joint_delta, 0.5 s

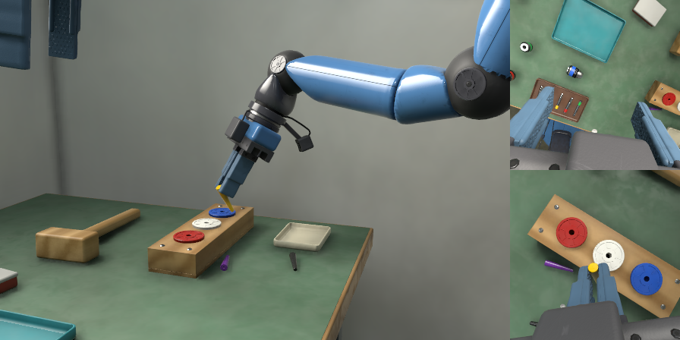R joints 31 16 82 24 -80 -65, 571 -402 964, 45 19 -87, 54 -84 9, 10. L joints -21 49 72 0 -112 27, 663 -11 1196, 15 -6 -99, 9 -99 7, 94. Torso joints 831. Camera 360 482 1196, 17 -96 -22, -98 -18 0

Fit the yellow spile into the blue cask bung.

R616535357739608359490
